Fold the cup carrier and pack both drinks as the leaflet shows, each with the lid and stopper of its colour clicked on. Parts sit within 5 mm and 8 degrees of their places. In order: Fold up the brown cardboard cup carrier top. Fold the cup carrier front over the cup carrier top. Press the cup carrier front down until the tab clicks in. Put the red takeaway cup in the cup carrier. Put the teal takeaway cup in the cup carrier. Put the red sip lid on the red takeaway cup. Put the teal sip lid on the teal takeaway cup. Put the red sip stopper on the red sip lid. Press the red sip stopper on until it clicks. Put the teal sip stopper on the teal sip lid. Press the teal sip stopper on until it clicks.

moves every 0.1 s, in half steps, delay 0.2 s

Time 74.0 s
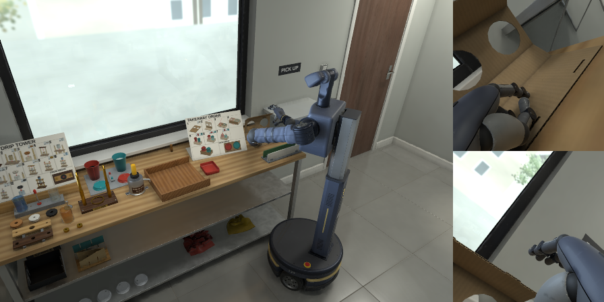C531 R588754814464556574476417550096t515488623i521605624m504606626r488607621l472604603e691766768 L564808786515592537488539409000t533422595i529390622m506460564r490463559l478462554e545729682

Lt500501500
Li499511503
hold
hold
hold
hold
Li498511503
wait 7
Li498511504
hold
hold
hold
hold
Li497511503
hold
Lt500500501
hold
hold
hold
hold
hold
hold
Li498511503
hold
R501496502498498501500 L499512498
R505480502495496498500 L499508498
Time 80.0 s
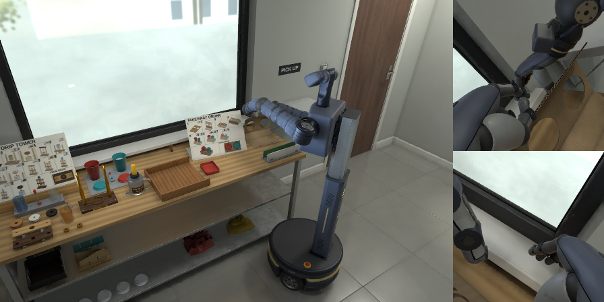C531 R557774839461592504437470572096t515488623i521605624m504606626r488607621l472604603e665752791 L551759804513595529487530406000t533422594i529390621m506460564r490463559l478462554e556686699

hold
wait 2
R501498497
R501496497
hold
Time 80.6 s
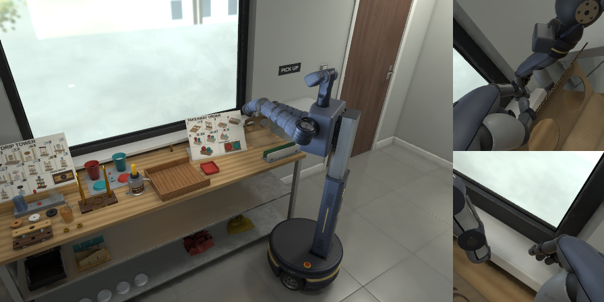C531 R557774839461592504437470572096t515488623i521605624m504606626r488607621l472604603e665752791 L551759804513595529488531406000t533422594i529390621m506460564r490463559l478462554e557686699

hold
hold
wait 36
R499500496 L501506487
R496502491 L503514473e471494474
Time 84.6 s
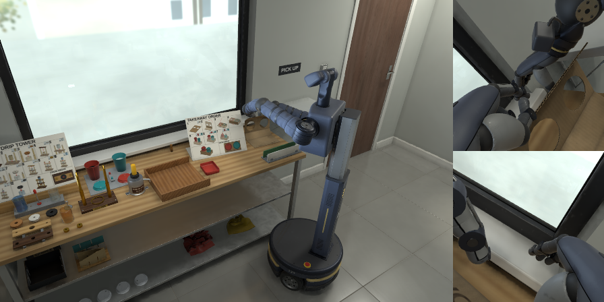C531 R557773839461592504437470572096t515488623i521605624m504606626r488607621l472604603e665752791 L551759804513595529488531406000t533422594i529390621m506460564r490463559l478462554e556686699

R493508488 L506518464e459498466
R489512487 L512518457e456500461
R489518489 L519514454e460494462
R489522489 L523514453e467490463
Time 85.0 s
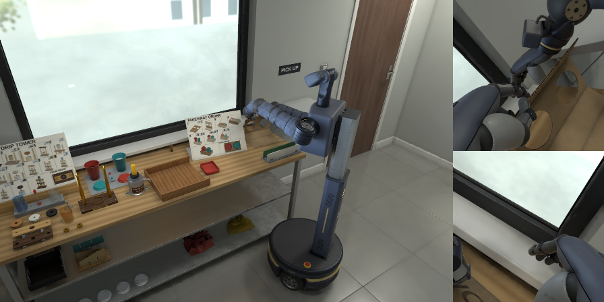C531 R556774837461592504437470572096t515488623i521605624m504606626r488607621l472604603e665753790 L552762798512595529488531406000t533422594i529390621m506460564r490463559l478462554e551685694

R489524489 L524514455i500501501e469494463
R489522489 L524514455e467506463
R489522489 L521516454
R489524489 L521516454i500502501
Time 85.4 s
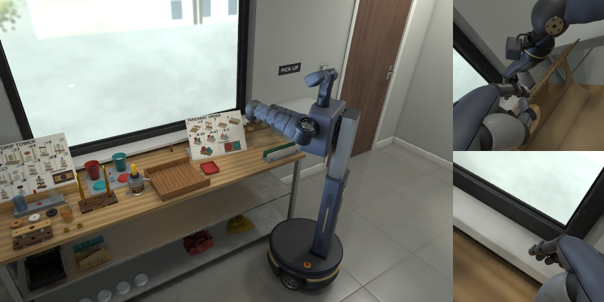C531 R553779835461592504437470572096t515488623i521605624m504606626r488607621l472604603e663755788 L557765788512595530488531406000t533422594i529389621m506460564r490463559l478462554e543684686

R488528485 L520520456
R489532483 L519526461
R488534479 L518530463i500501500
R487536477 L516534464
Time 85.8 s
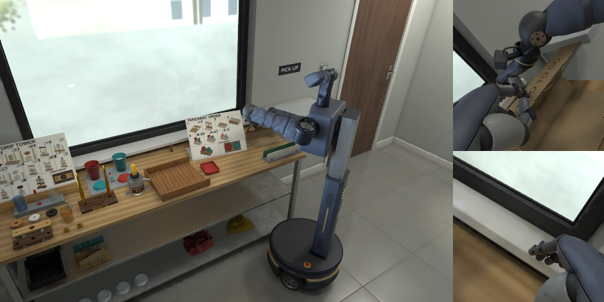C531 R551785832461592504437470572096t515488623i521605624m504606626r488607621l472604603e661758786 L561769778512595530488531406000t533422594i529390621m506460564r490463559l478462554e536687678

R490532478 L515538467i500501500
R493526481 L513542472
R496518482 L510546475i500502501
R498516484 L511548479
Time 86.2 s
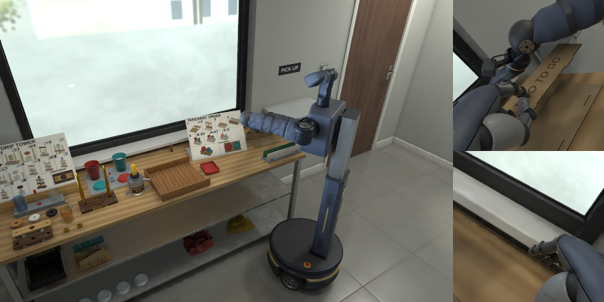C531 R549792828461592504437470572096t515488623i521605624m504606626r488607621l472604603e659761782 L565776771513595529488531406000t533422594i529389621m506460564r490463559l478462554e532695671

R499510485 L507550485
R498506490 L503550490i499503501
R500504494 L500548496
R502502495 L499546498
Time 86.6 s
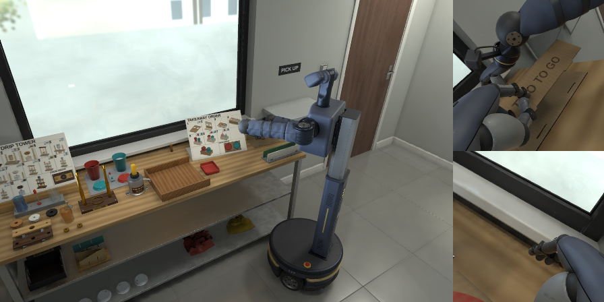C531 R548795824461592504437470572096t515488623i521605624m504606626r488607621l472604603e659764779 L567787767513595529487531406000t533422594i530390622m506460564r490463559l478462554e530706668

L498530501i498500500
Rt501499500 L501514502
hold
Li499499499
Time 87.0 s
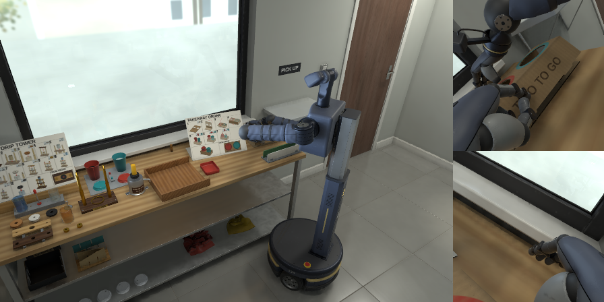C531 R548795823461592504437470572096t515489623i521605624m504606626r488607621l472604603e659764779 L567794766513595529487531406000t533422594i529392622m506460564r490463559l478462554e531715667

Li499499499
Rt501498499 Li499499499
Li499500500
R500500500500502500500 L497502503i499499500
L493504505500502500500
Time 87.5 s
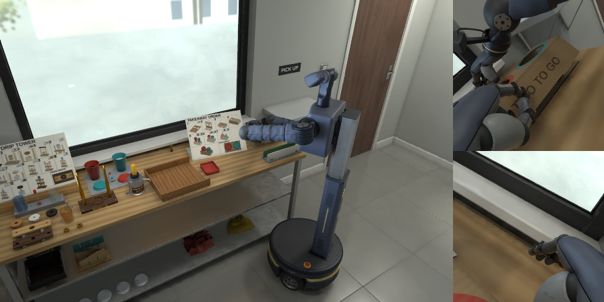C531 R548795823461592504437470572096t515489623i521605624m504606626r488607621l472604603e659764779 L567795767513595529487531406000t533422594i528391621m506460564r490463559l478462554e531716667

R502500499500502500500 L492508507
R503500501500502500500t502497499 L491508510498502501500i499500501
Rt503496499 L492508507
R500500500500502500500t502495499 L494504507500500500500i499500500
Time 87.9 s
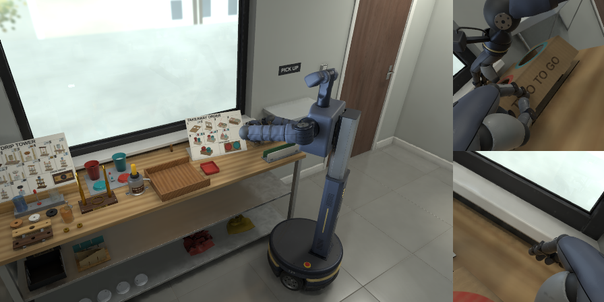C531 R548795824461592505438470573096t515490623i521605624m504606626r488607621l472604603e659764778 L566795767513595530486531406000t533422594i529390621m506460564r490463559l478462554e531716667

Li499499499
L498500501i499498499
Rt500496499 Li499496499
Li498495499
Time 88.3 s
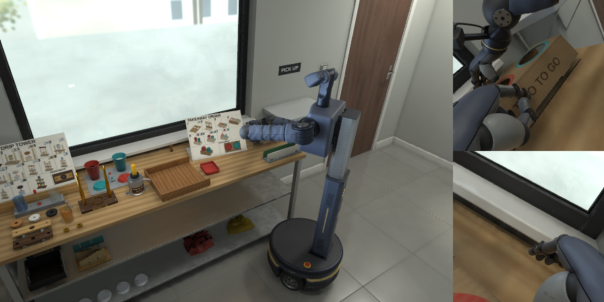C531 R549795824461592505439470573096t516488623i521605624m504606626r488607621l472604603e659765778 L565796769514595529485531406000t533422594i529394622m506460564r490463559l478462554e532716669

Li498495498
Li498495498
Rt500496499
L498504501
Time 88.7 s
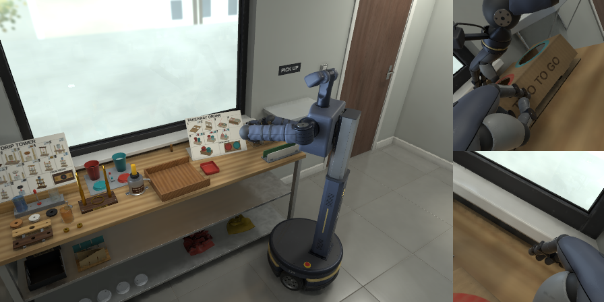C531 R548795824461592505439470573096t516488623i521605624m504606626r488607621l472604603e659765778 L565796769513595529485531406000t533422594i529392622m506460564r490463559l478462554e532716668

R501500497500502500500 L498508501498500501500
L496510501i498496498
R501502497500502500500 L494512502500500500500
L496512501
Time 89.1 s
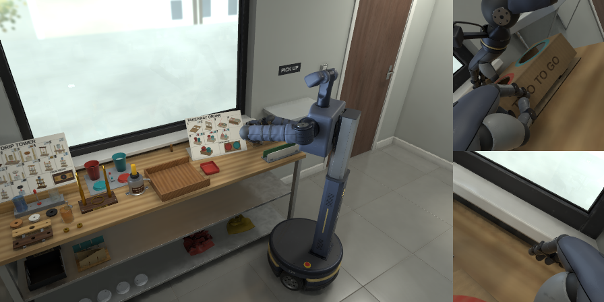C531 R549795824461592505439470574096t515488623i521605624m504606626r488607621l472604603e659765778 L565797768513595529485531406000t533422594i529390622m506460564r490463559l478462554e532717669

R501500497 L496510501500500500500
L496506501
R501500497t502497499 L496506501i498498500
L497506503
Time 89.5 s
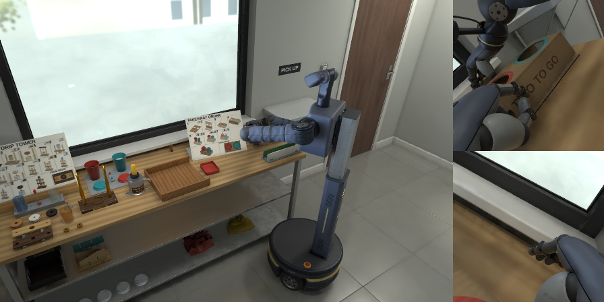C531 R549795824461592505440470574096t514487623i521605624m504606626r488607621l472604603e659765777 L564800769514595529483531406000t533422594i529388620m506460564r490463559l478462554e533719669

L497506503i498500500
L497506503
L497506503
L497506503i497499500
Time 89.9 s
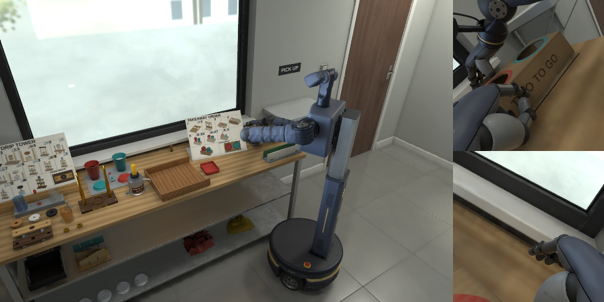C531 R549795824461592505440470574096t514488623i521605624m504606626r488607621l472604603e659765777 L564800769514594530483532407000t533422594i529389621m506460564r490463559l478462554e533720669

R499500496 Li497499500
L499504503
Rt503496499 L499504503
Li497499500
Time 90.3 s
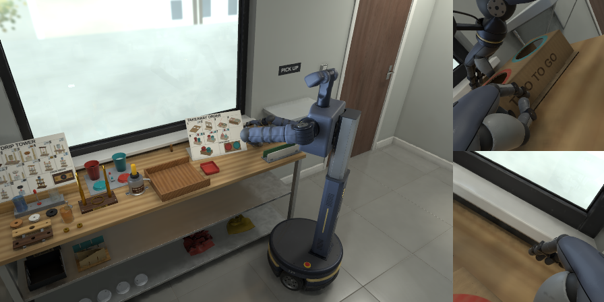C531 R549795824461592505440470574096t515488623i521605624m504606626r488607621l472604603e659765777 L564801769514594530483532407000t533422594i529390621m506460564r490463559l478462554e533721669

Rt503496498
hold
hold
R500502496
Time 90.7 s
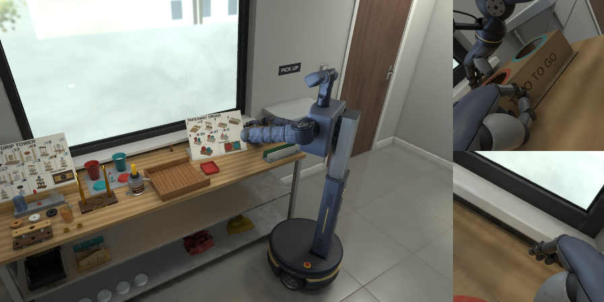C531 R549795824461592505440470574096t515489623i521605624m504606626r488607621l472604603e659765777 L564801769514594530483532407000t533422594i529391622m506460564r490463559l478462554e533721669

Rt502493498
Rt502494498
Rt502495499
Li498496498
Rt502497499
hold
Rt502498499
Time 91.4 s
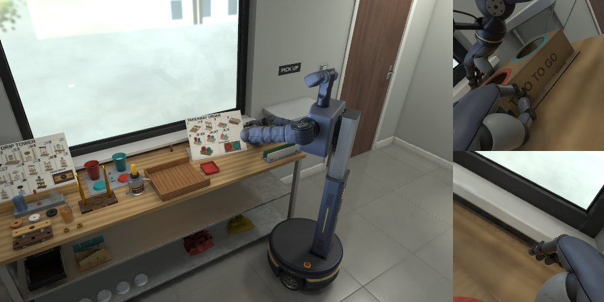C531 R549795824461592505440470574096t515489623i521605624m504606626r488607621l472604603e659765777 L564802769514595529483532407000t533422594i528391622m506460564r490463559l478462554e533721669

Rt502498499
Li498496498
hold
Li498496499
hold
Rt500498500
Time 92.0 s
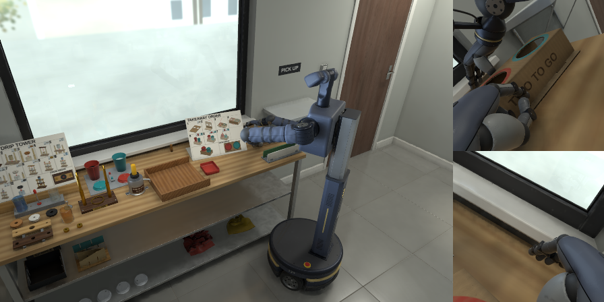C531 R549795824461592505440470574096t517490623i521605624m504606626r488607621l472604603e659765777 L564802769514595529483531406000t533422594i528391621m506460564r490463559l478462554e533721669

hold
Rt500498499
Rt502498499
Li499496498
Rt500497499
hold
Rt499498499
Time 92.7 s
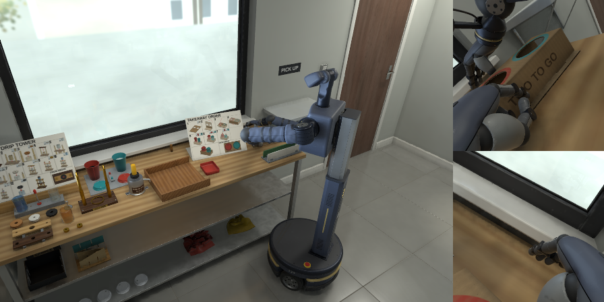C531 R549795824461592505440470574096t517490623i521605624m504606626r488607621l472604603e659765777 L564802769514595529483531406000t533422594i528390621m506460564r490463559l478462554e533721669

Rt502498499
Rt499498499
Rt502498499 Li500497499
Rt498499499
hold
Rt503498500
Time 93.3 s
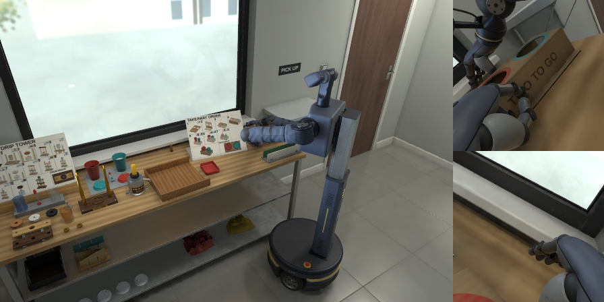C531 R549795824461592505440470574096t515490622i521605624m504606626r488607621l472604603e659765777 L564802769514595529484531406000t533422594i528389621m506460564r490463559l478462554e533720669

Rt504498500 Li500499500
Rt500499500
Rt502498499
hold
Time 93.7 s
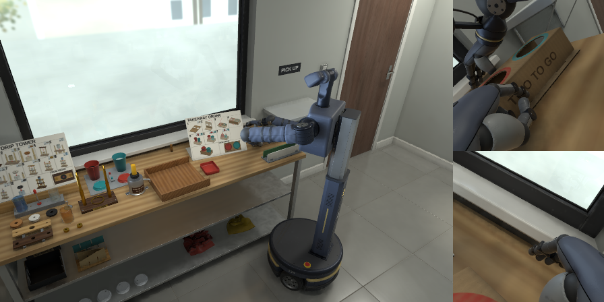C531 R549796824461592505440470574096t516491623i521605624m504606626r488607621l472604603e659765777 L564802769514595529484531406000t533422594i529389621m506460564r490463559l478462554e533720669

Rt498498499
Rt501498499 Li499498499
R501498497503502503500
R501496497508502504500t501498500
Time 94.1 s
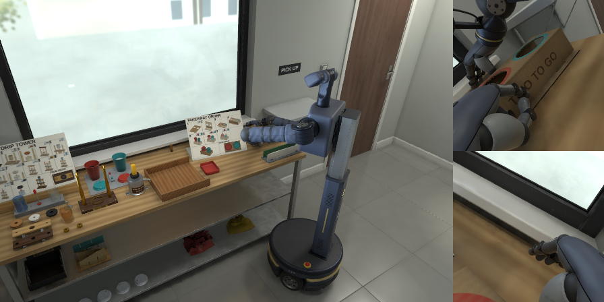C531 R549796824461592505440470574096t517491622i521605624m504606626r488607621l472604603e659765777 L564802769514595529484531406000t533422594i529389621m506460564r490463559l478462554e533720669

R500494496510500503500t498498500 Li499499500
R502496495510500503500t502497500 L499500498
R502498495508500504500t503498499
R500498496506500504500t503498499 L500502500i499497499
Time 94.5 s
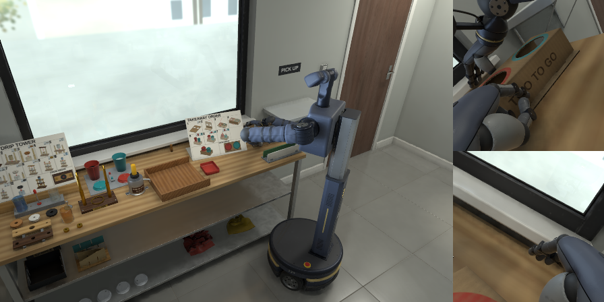C531 R549795823459591510441465573096t515490622i521605624m504606626r488607621l472604603e660766775 L564802769514595529484531406000t533422594i529390621m506460564r490463559l478462554e533720669

Rt501497499
Rt501497499 Li498496498
R502502499t500497499
R502502499502502499500t498498499
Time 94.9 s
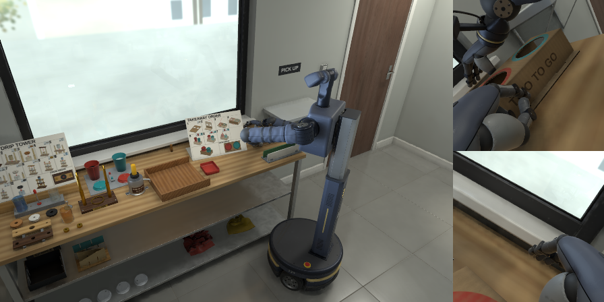C531 R549794823457589513441461571096t516489622i521605624m504606626r488607621l472604603e660767774 L564802769514595529483531407000t533422594i529391622m506460564r490463559l478462554e533721669

Rt501498499
Rt501498499
Rt501498500
Rt498498499
R499500503t502497499 L499500498
R496498508 L500500494
